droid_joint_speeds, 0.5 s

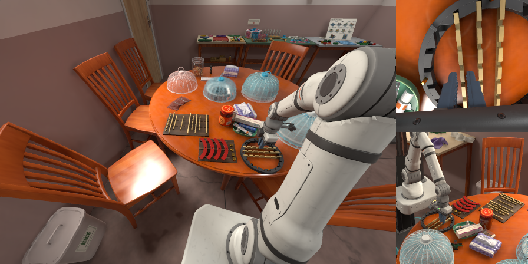R joints 5 19 118 0 43 73, 504 -38 35, 0 0 -100, -98 -21 0, 13. Torso joints 325. Camera 1 171 597, 66 18 -73, 26 -96 0

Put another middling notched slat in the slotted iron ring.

[-0.39, -0.08, -0.15, 0.01, 0.23, -0.11, 0.88, 0.000]
